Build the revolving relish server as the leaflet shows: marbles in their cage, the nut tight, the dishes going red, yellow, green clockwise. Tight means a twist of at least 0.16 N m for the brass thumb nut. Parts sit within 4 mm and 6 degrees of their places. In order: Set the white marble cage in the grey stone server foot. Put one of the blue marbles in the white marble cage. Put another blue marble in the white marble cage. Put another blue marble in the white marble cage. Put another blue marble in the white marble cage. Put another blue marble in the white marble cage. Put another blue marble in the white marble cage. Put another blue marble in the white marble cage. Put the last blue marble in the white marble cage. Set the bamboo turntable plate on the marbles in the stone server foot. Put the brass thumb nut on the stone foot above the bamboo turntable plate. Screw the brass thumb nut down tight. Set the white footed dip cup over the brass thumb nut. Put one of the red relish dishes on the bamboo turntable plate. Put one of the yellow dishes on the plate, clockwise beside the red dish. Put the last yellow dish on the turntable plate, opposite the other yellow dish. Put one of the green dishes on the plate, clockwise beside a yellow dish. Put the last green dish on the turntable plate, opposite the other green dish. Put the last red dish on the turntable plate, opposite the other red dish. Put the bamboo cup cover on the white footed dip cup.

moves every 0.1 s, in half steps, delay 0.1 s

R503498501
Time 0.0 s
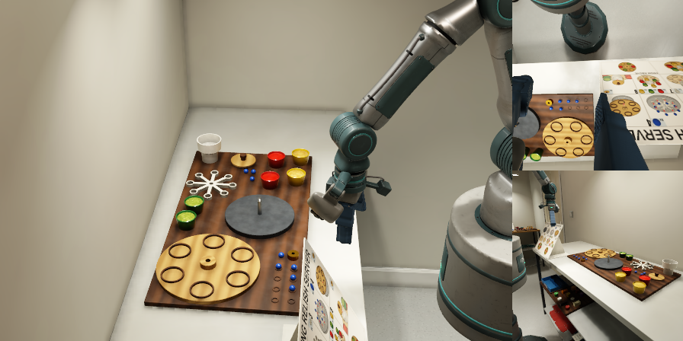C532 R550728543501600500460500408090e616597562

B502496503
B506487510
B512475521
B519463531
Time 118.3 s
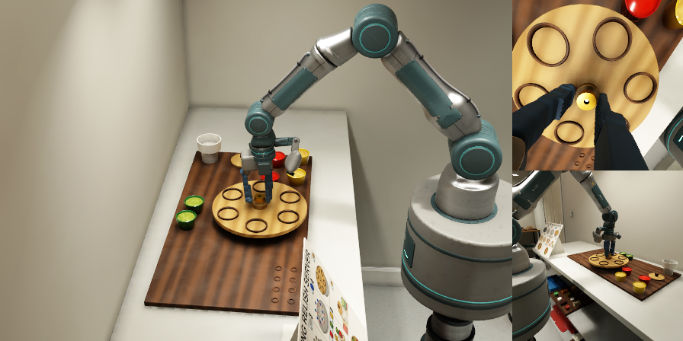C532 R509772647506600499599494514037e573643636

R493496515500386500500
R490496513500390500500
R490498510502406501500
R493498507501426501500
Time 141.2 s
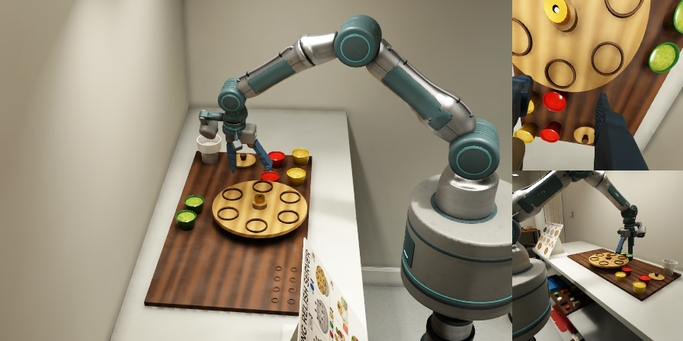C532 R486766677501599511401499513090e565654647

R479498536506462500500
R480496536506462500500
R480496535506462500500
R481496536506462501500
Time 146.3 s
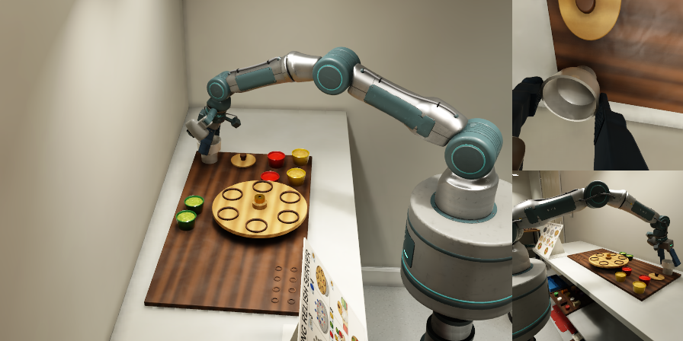C532 R459776720473595511473504404080e557683670

R504476493
R509454484
R519432460500500500500
R534432436
R544442417
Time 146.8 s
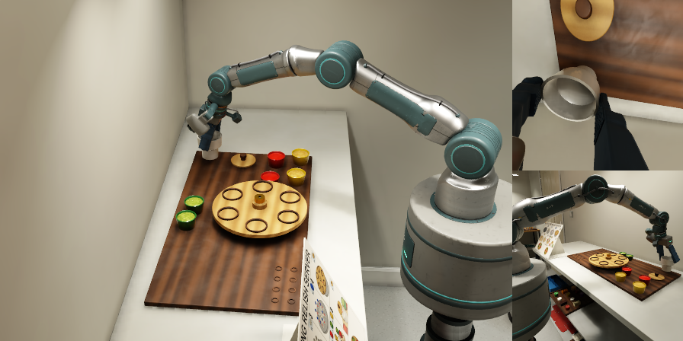C532 R461770716472595511473503404080e559676667

R547456406
R548468402
R549474402
R551476402
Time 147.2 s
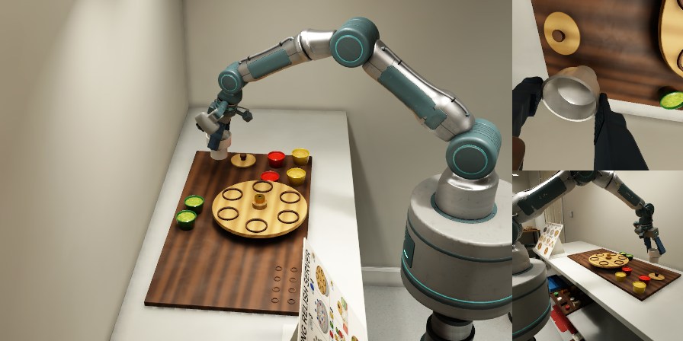C532 R470761698472595511473503404080e566657657

R551476402
R551476402
R551476402
R549476402
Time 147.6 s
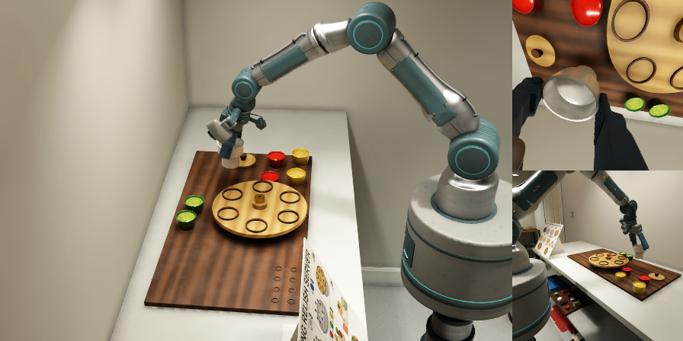C532 R480756679472595511472504404080e575644646

R551476402
R549478402
R551478402
R549480402
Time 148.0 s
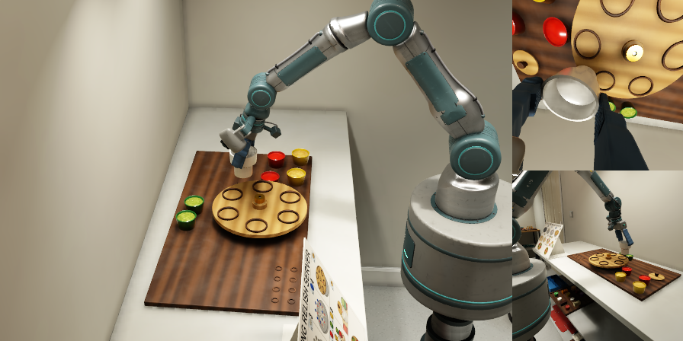C532 R490752659473595512472504404080e583635636

R548486406
R540502425
R528518446
R514522472
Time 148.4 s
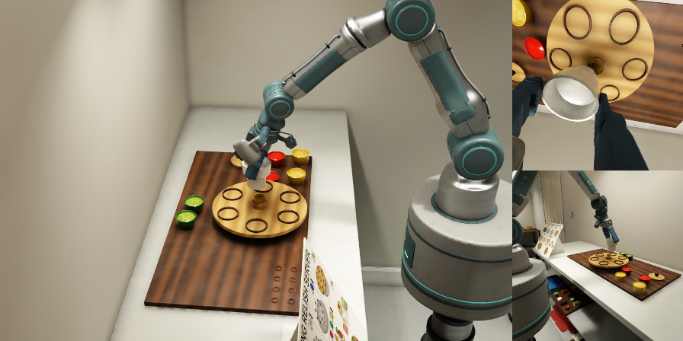C532 R499750640473595512472504404080e591629628

R506516490
hold
hold
hold
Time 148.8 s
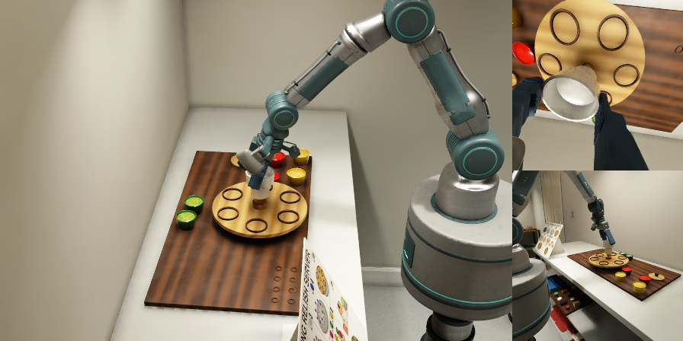C532 R501754637473596511472504404080e590630627

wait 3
R502498501
hold
hold
R502496501
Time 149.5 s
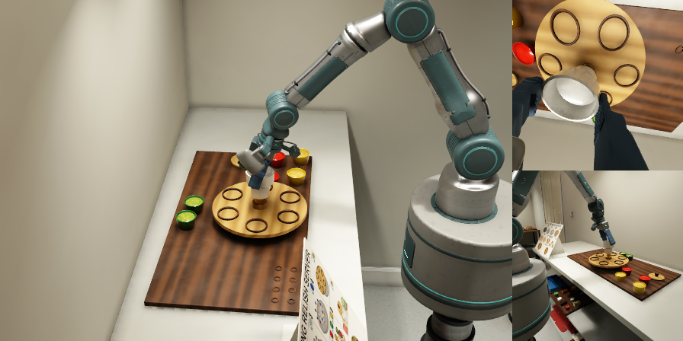C532 R501754637473596511473504404080e590630627

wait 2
R500514502502500500500
R501534504
R501546504502500500500
R502542501
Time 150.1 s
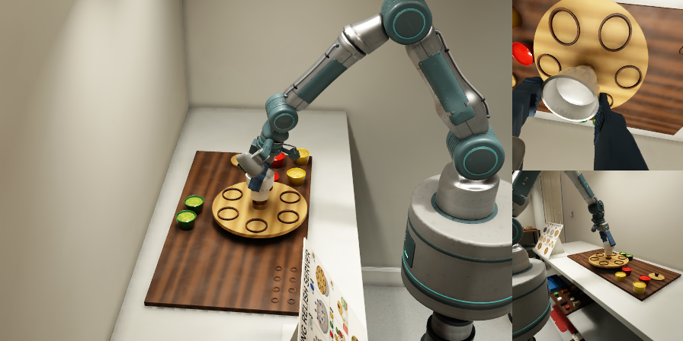C532 R500758637474596512473504404080e587632627

R502528500
R502516500
hold
R504500501
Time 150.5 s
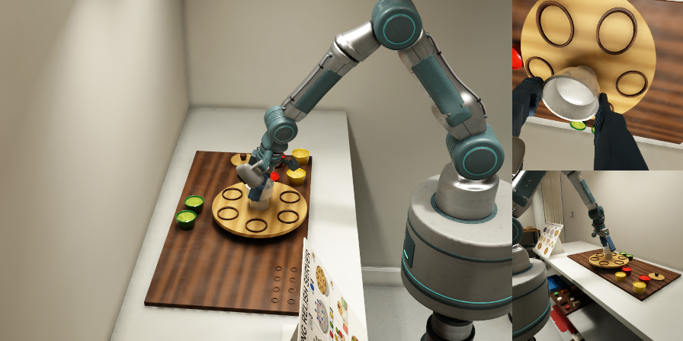C532 R500765638474596512473505404080e583634627

hold
hold
hold
R502498498500500500510
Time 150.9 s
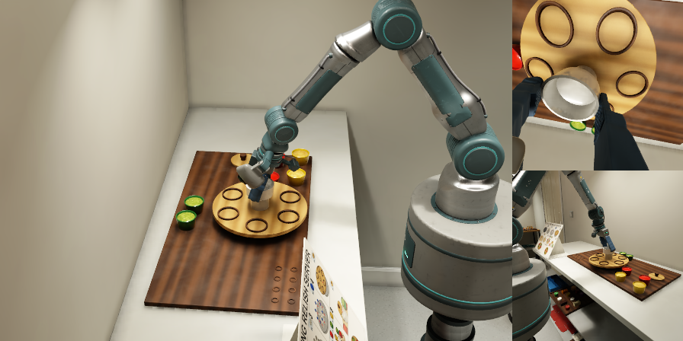C532 R500765638474596512473505404080e583634627

R501498496
hold
hold
R502496500
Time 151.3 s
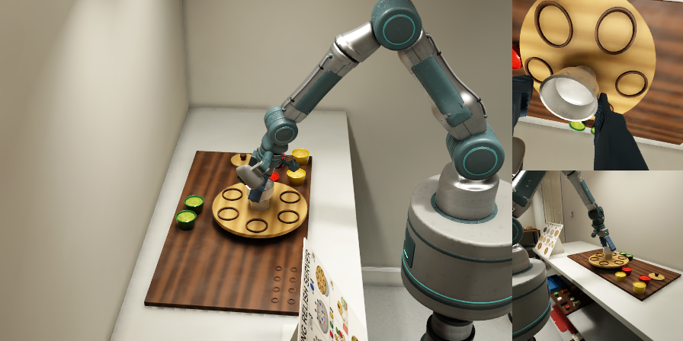C532 R500765637474596512473505404090e583634627

hold
hold
hold
R508474498
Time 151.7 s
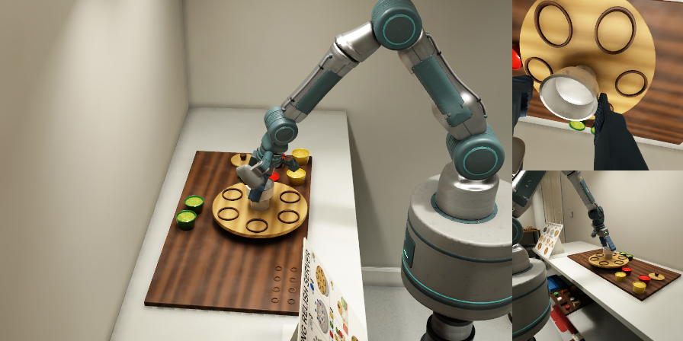C532 R500765637474596512473505404090e583634627

R516450496
R524428497
R528426504500500498500
R524440534499502494500
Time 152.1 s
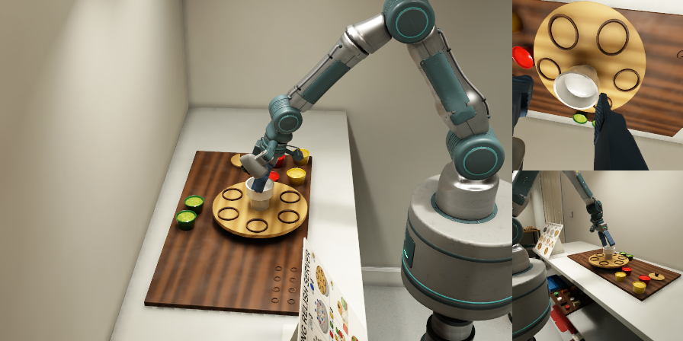C532 R503755637473596512473505404090e590630626

R520464569500504492500
R518490596499506488500
R517502609499506488500
R515510612499506488500
